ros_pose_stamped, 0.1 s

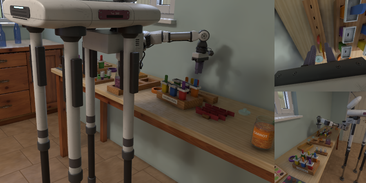R 778 -43 1031, -1 2 -100, -100 1 1, 26. Base. Camera -589 -966 1407, 65 70 -31, 74 -67 4
pose: {position: {x: 0.7784, y: -0.0428, z: 1.0310}, orientation: {x: -0.702, y: 0.712, z: 0.009, w: 0.002}}
gripper: {position: 0.0263}
base: {forward: 0.0000, left: 0.0000, turn_left: 0.000}

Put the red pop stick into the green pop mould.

pose: {position: {x: 0.7831, y: -0.0391, z: 1.0037}, orientation: {x: -0.708, y: 0.706, z: 0.004, w: 0.004}}
base: {forward: -0.0001, left: 0.0002, turn_left: 0.000}
